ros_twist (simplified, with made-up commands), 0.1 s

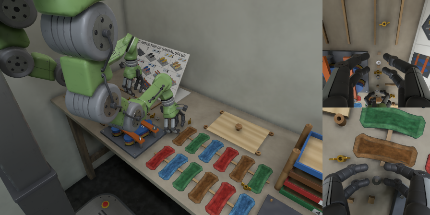R 490 -148 6, 9 -32 -94, -96 -26 0, 30, tips 18 -23 130, 18 23 131, -18 23 131, -18 -23 130. L 471 133 124, 0 0 -100, 100 0 0, 29, tips 19 22 146, 18 -23 147, -18 -23 147, -18 23 146. Base. Camera -137 -621 709, 59 55 -59, 67 -74 -1

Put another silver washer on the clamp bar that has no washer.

right_twist: {linear: {x: 0.000, y: -0.007, z: -0.009}, angular: {x: 0.00, y: 0.00, z: 0.00}}
right_gripper: {position: 0.023}
right_thumb: {thumb_x: 0.000, thumb_y: 0.059, thumb_z: 0.000}
right_index: {index_x: 0.000, index_y: -0.060, index_z: 0.000}
right_middle: {middle_x: 0.000, middle_y: -0.059, middle_z: 0.001}
right_ring: {ring_x: 0.000, ring_y: 0.055, ring_z: -0.002}
left_twist: {linear: {x: 0.000, y: 0.000, z: 0.000}, angular: {x: 0.00, y: 0.00, z: 0.00}}
left_gripper: {position: 0.029}
left_thumb: {thumb_x: 0.000, thumb_y: 0.000, thumb_z: 0.000}
left_index: {index_x: 0.000, index_y: 0.000, index_z: 0.000}
left_middle: {middle_x: 0.000, middle_y: 0.000, middle_z: 0.000}
left_ring: {ring_x: 0.000, ring_y: 0.000, ring_z: 0.000}
cmd_vel: {linear: {x: 0.000, y: 0.000}, angular: {z: 0.00}}
